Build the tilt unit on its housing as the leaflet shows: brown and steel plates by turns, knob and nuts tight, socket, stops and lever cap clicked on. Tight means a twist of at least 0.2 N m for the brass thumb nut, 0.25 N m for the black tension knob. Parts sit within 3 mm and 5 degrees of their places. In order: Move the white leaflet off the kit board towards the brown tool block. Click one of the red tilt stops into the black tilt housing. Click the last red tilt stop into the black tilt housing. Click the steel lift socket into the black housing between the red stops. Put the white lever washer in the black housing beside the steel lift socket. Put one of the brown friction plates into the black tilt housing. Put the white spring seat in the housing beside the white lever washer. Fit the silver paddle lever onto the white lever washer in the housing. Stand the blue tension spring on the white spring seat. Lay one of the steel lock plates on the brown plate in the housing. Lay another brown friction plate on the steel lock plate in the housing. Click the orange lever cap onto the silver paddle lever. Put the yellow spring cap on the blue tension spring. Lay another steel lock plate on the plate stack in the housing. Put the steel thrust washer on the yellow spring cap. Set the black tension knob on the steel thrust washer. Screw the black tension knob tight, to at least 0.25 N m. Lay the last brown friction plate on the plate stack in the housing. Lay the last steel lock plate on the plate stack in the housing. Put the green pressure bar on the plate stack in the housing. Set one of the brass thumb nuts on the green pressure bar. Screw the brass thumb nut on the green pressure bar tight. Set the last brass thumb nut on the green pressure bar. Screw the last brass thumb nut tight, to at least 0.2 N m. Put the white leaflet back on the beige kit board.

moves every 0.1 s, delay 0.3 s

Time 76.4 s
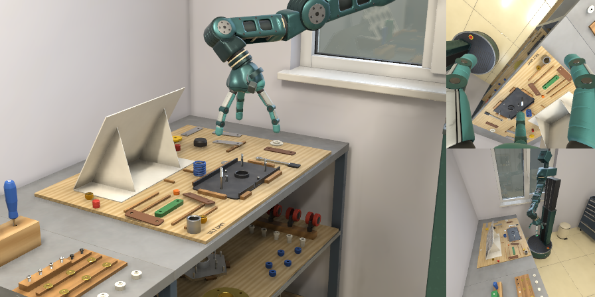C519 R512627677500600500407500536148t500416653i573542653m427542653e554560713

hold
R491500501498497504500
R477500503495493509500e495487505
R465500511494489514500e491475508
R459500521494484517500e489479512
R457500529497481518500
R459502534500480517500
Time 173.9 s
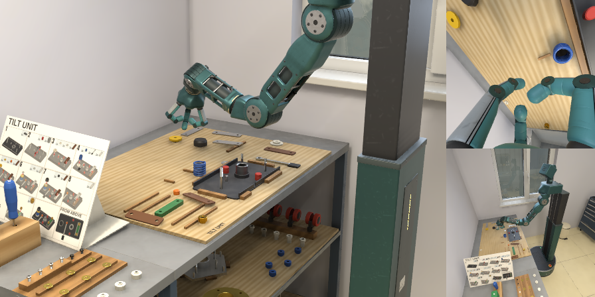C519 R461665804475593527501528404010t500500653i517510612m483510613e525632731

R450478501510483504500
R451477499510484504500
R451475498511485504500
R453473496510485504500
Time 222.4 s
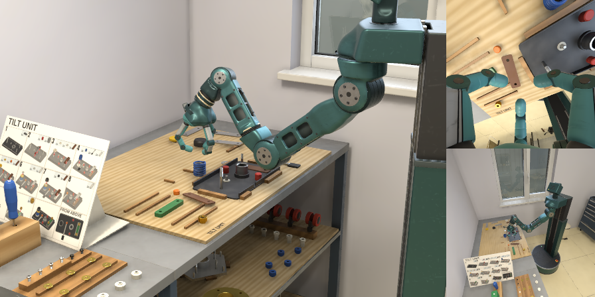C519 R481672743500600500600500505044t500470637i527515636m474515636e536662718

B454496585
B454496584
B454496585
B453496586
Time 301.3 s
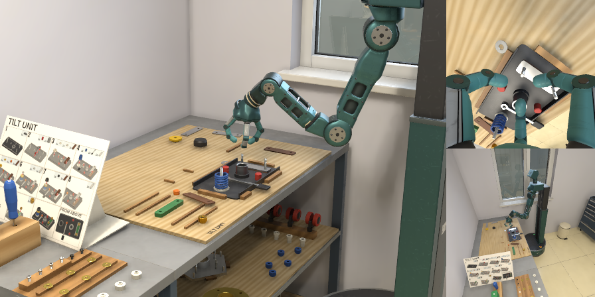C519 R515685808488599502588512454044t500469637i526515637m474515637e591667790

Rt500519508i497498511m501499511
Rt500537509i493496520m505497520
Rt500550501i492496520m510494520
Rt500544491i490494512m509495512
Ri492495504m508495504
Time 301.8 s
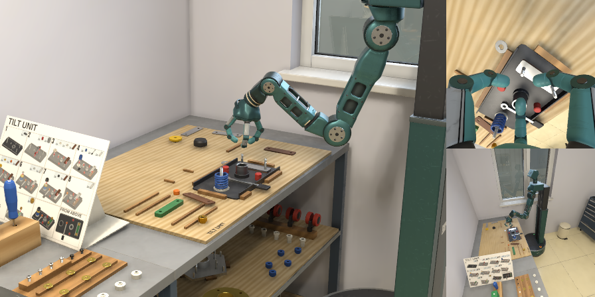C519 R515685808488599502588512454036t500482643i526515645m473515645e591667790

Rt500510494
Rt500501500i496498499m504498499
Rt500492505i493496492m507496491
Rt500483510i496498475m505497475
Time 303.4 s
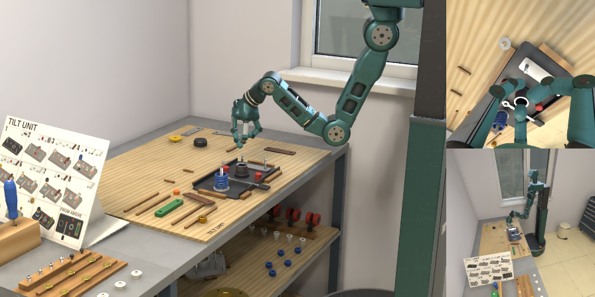C519 R511683804485599502590514459009t500500653i517510613m483510613e589666789

R477500449500486507500
R479501448500486507500
R482503447499486507500
R485505446498487507500
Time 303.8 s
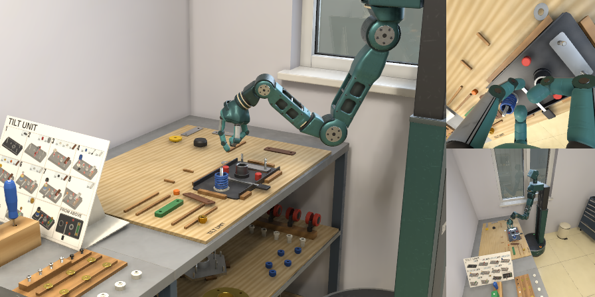C519 R500681784477597500595523477009t500500653i517510613m483510612e585664783

R487506446498487507500
R490508446499488506500
R493511445498488506500
R495515446498488506500
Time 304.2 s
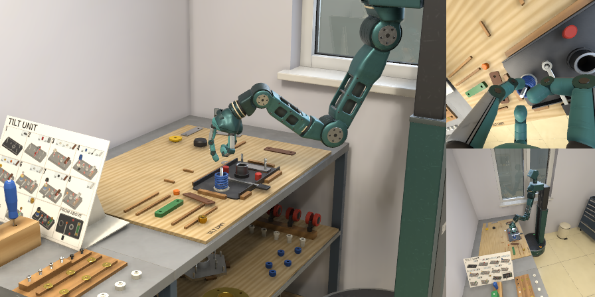C519 R492682761468595493595532496009t500500653i517510613m483510612e584664777

R497519453498489505500
R499524464498492504500
R501521478498495503500
R501512492
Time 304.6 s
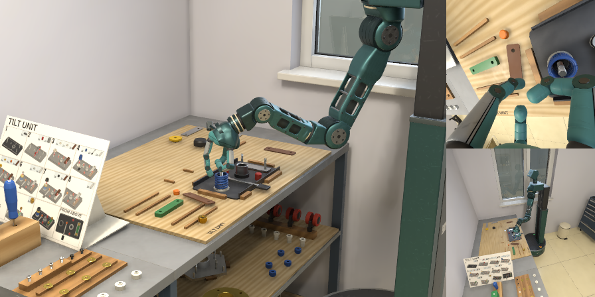C519 R489687738463592486591539511009t500500653i517510613m483510612e585663771

hold
R500500501
hold
R500505500
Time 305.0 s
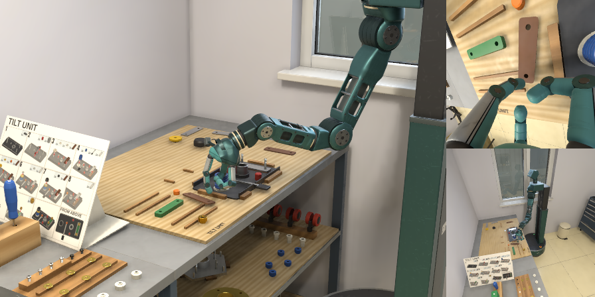C519 R489694730461590482589542516009t500500653i517510613m483510612e586663770

R500514500501500501500
R500519500
R500516500
R502510500
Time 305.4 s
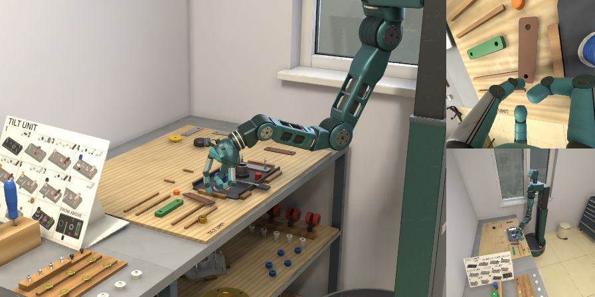C519 R489697730460590482589543516009t500500653i517510613m483510612e587664770

R506505501
R509505502
R511505502
R512505500500499499500
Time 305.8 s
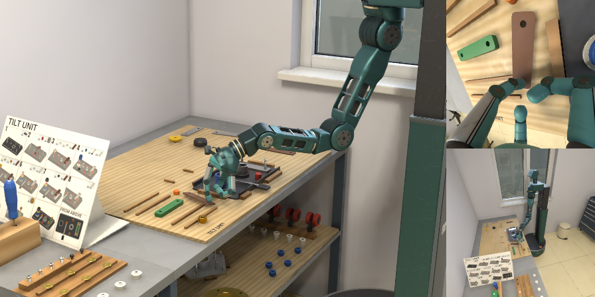C519 R489701730459590482589544517010t500500653i517510613m483510612e588664771

R512504497500498499500
R513504494500498499500
R514502491500497500500
R516500489500496500500
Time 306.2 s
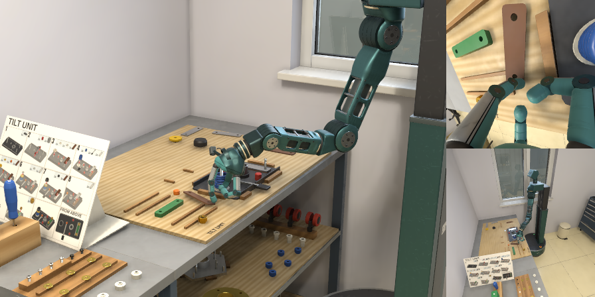C519 R494702730460590482588543517010t500500653i517510613m483510612e592666772

R518500487500496500500
R519500486500495500500
R520500485500495500500
R520500485500495500500
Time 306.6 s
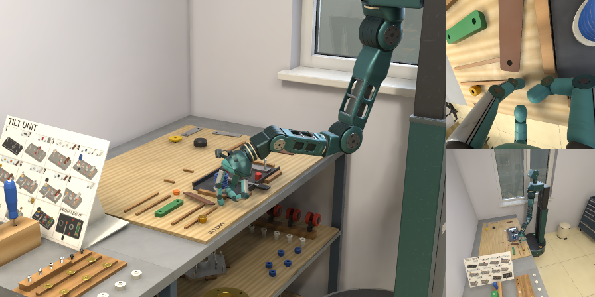C519 R501703726461590480588543522009t500500653i517510613m483510612e596668773

R521500485500495500500
R516500488500496500500
R506500495
R500500500500499499500
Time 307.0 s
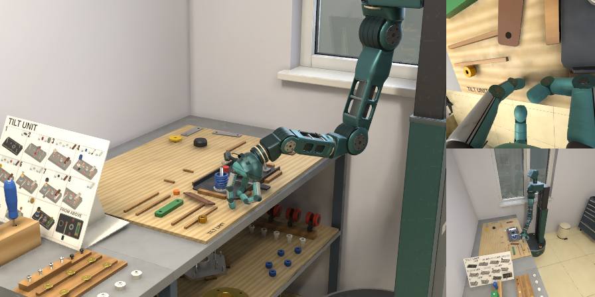C519 R510703719462590477586543528009t500500653i517510613m483510612e601669773

R498500501
hold
hold
hold
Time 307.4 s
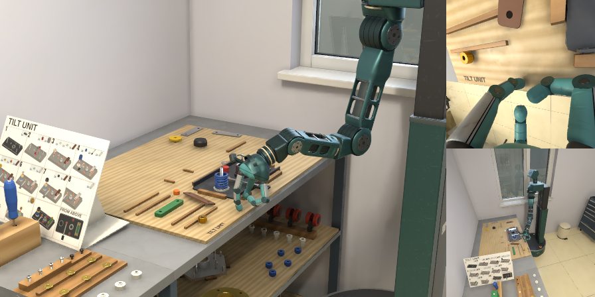C519 R511703718463590477585543530009t500500653i517510613m483510612e602669773

R496486501500501500500
R488474502500502500500
R471473506501504499500
R455481510502507497500
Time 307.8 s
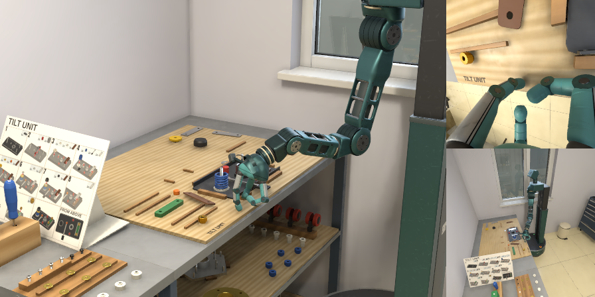C519 R511701718463590477585543530009t500500653i517510613m483510612e601669773

R446490514502508497500
R446499517501508497500
R456508516501507498500
R468513513501505499500
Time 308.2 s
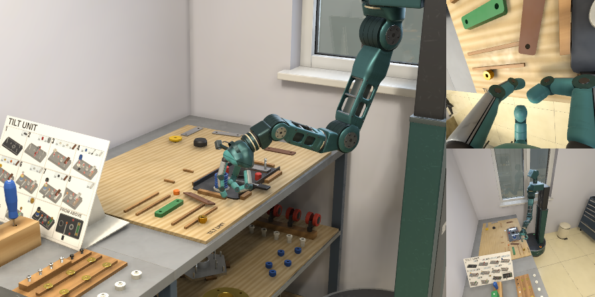C519 R491693723464592482589539522009t500500653i517510613m483510612e587663767

R484510507501503499500
R495504503
hold
hold
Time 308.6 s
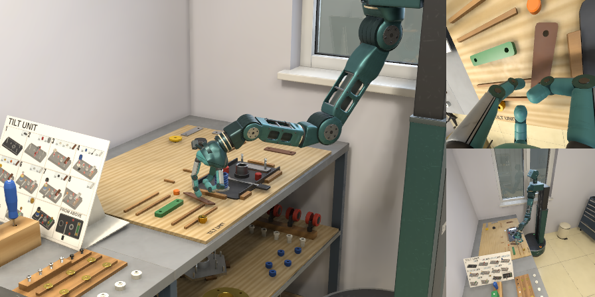C519 R480696727466593486592536517009t500500653i517510613m483510612e576657766

R500510499499500501500
R500518499
R502518501
R503510503
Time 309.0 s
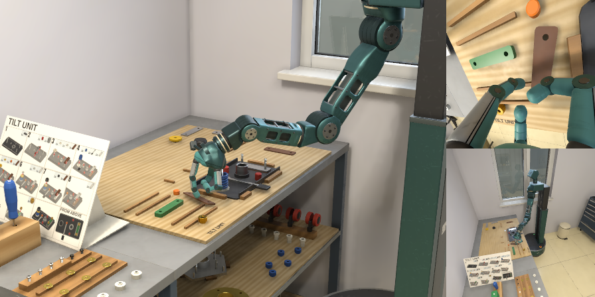C519 R480699727465593485592537516009t500500653i517510613m483510612e576657766

R504504506
R505501508
R505501510
R505501509
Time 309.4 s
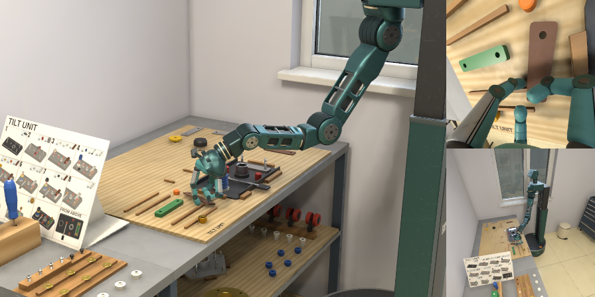C519 R481703728465592485591537516010t500500653i517510613m483510612e577658767

R503501506
hold
Rt500501499
hold
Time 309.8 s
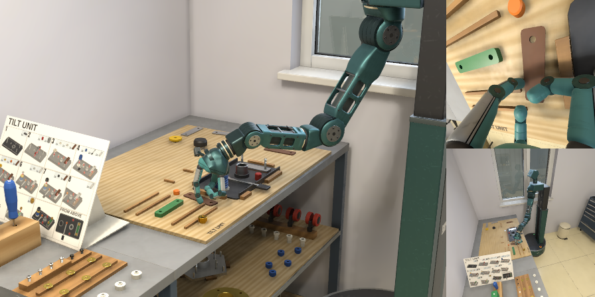C519 R483703732465592485591537516010t500499653i517510613m483510612e580660769

R500499500t500502499
R501487500
R503474500501502501500
R512470499503506504500t500500501
R520477499504510505500
R521494499504510506500t500499500
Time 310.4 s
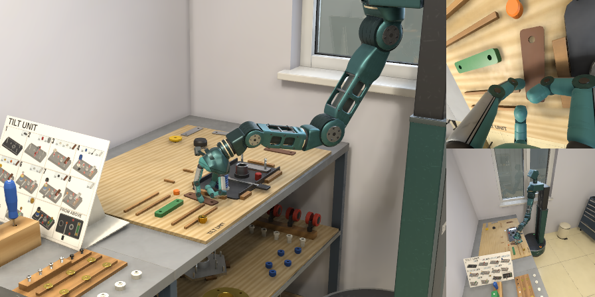C519 R483699732465593485591537516010t500501652i517510613m483510612e580660768

R516510499504509505500
R509512499
R502505500
hold
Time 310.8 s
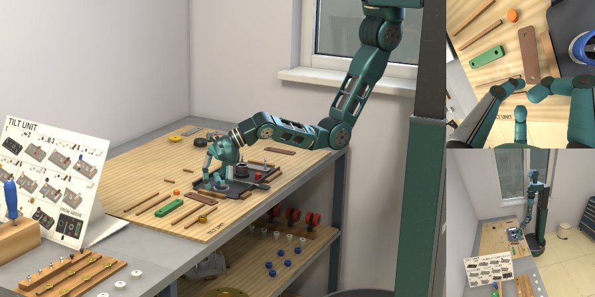C519 R490693732457590495590543507010t500500653i517510613m483510612e588663767

R500500501500500500500
R501501500
R501509501
R501518502
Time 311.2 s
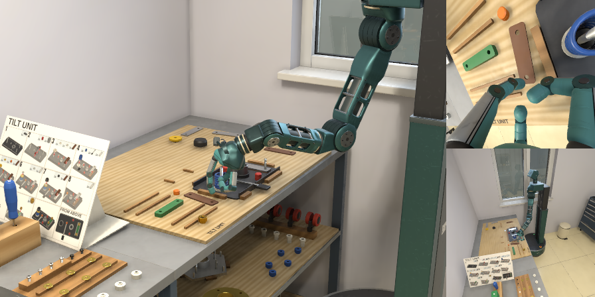C519 R491695732456590497590544505009t500500652i517510613m483510612e588664767

R501518501
R501514500
R504507499
R507503498
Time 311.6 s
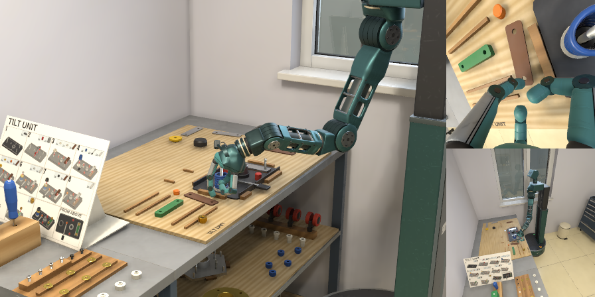C519 R492700732456590498590544505009t500500652i517510613m483510612e590664768

R510501496t500501500
R511501495
R515501492
R518501489500501499500t500503499
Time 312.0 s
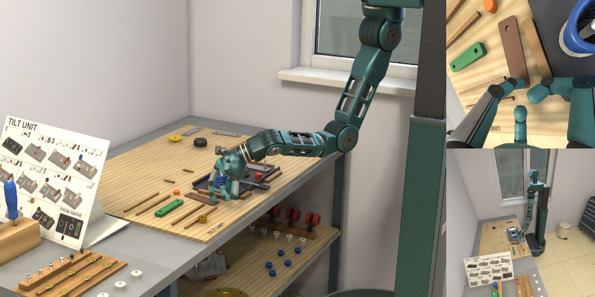C519 R493702732455589497589545505010t500498653i517510613m483510612e592665768

R521501486
R522501484t500504498
R522501484
R521501483
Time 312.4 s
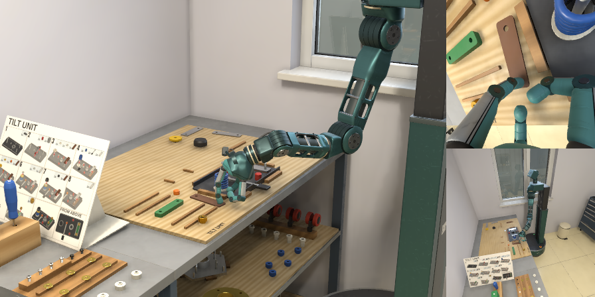C519 R500702728456590498590544504011t500498654i517510613m483510612e595666768

R521501483t500503498
R520501484
hold
R503501497
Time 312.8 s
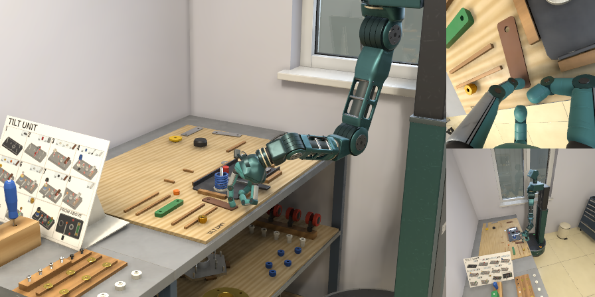C519 R509702722456590498590544504009t500500653i517510613m483510612e599667767

hold
R499501500t500501500
hold
hold
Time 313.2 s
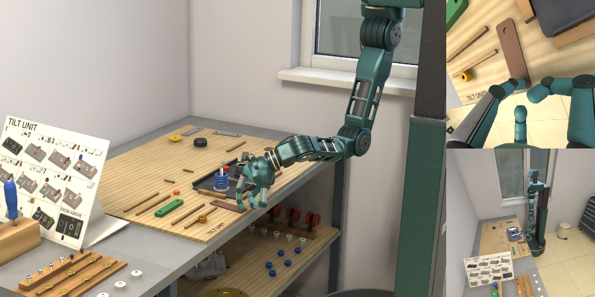C519 R513702718456590498590544504010t500501652i517510613m483510612e600667766

Rt500499500
R500501501
R502501504t500499501
R505501508t500499501
R507501510
R508501511
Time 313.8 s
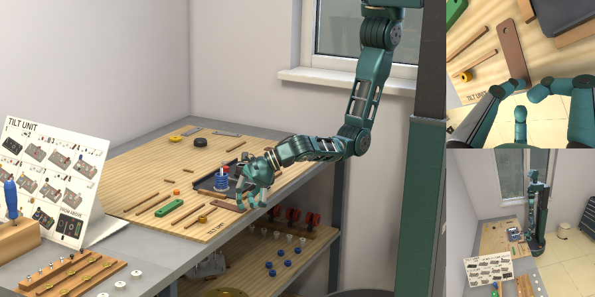C519 R513702718456590498590544504010t500501652i517510613m483510612e601667767

R508501511
R507501510
hold
R500501501
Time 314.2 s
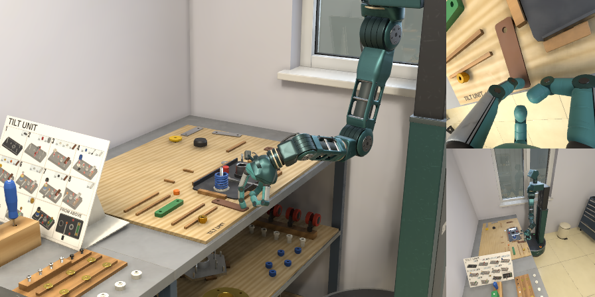C519 R516702723456590497590544504010t500499653i517510613m483510612e604669770

Rt500502499
R499501499
hold
hold
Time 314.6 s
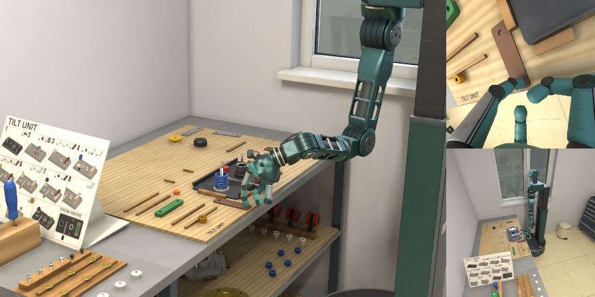C519 R517702724456590498590544504009t500500653i517510613m483510612e605669771

R500501501500495500500
R500501502500490500500
R500501502500489500500
R501501503500489500500
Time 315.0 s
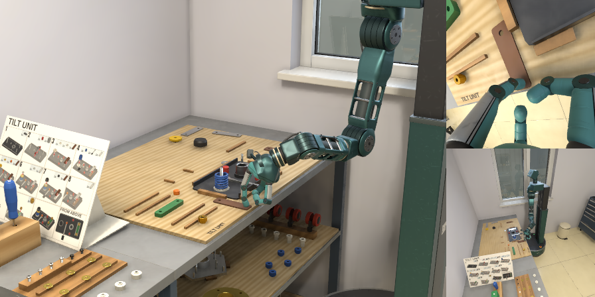C519 R517702724456590497590544506010t500500652i517510613m483510612e605669772

R501501503500488500500
R500501503500488500500
R500501503500489500500
R500501503500489500500
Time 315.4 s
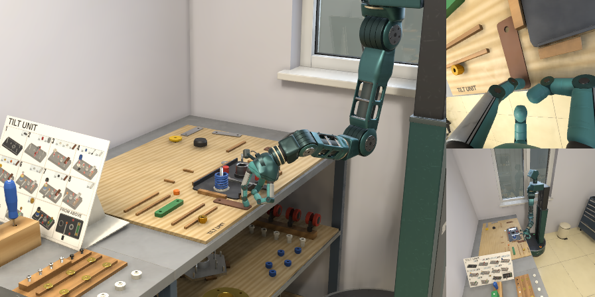C519 R517702725457590490587544521009t500500653i517510613m483510612e607670775

R500501503
R500501502500497500500
hold
hold
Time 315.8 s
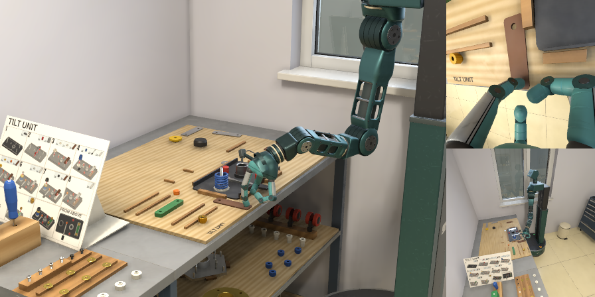C519 R517702725459590483583544533010t500500653i517510613m483510612e609671778

R500501496
R501501492t500502499
R501501488
R501501488
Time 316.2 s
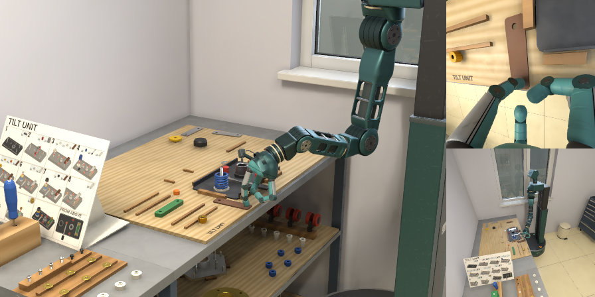C519 R517702725459590483583544534009t500500653i517510613m483510612e608671778

R500500488
R500500488
R500500488t500499501
R501500490
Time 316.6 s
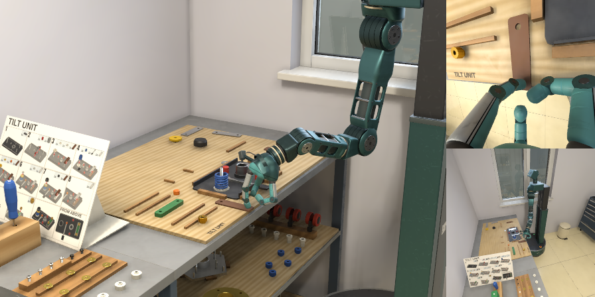C519 R517702720459590483583544534011t500502652i517510613m483510612e607670776

Rt500498501
Rt500498501
hold
Rt500498501
